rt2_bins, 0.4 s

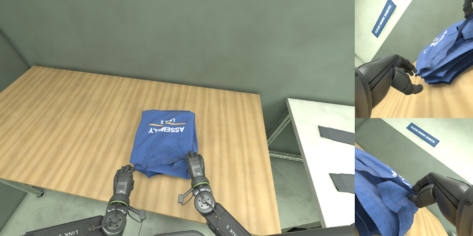R 426 -83 96, 71 6 -71, 70 6 71, 1, tips 14 36 102, 17 49 106, 3 49 105, -11 43 102, -24 44 92. L 375 146 93, 56 -4 -83, -83 6 -56, 33, tips 13 -16 104, 18 -62 105, 3 -62 105, -11 -62 102, -23 -64 92. Base. Head -6 52. Camera 127 -7 756, 62 -6 -78, -10 -99 0

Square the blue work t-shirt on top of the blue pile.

0 117 124 129 128 128 128 255 128 129 128 128 128 128 128 127 128 128 127 128 129 127 128 128 128 128 128 128 128 152 128 128 128 128 128 128 128 128 128 128 128 128 128 128 128 128 128 128 128 128
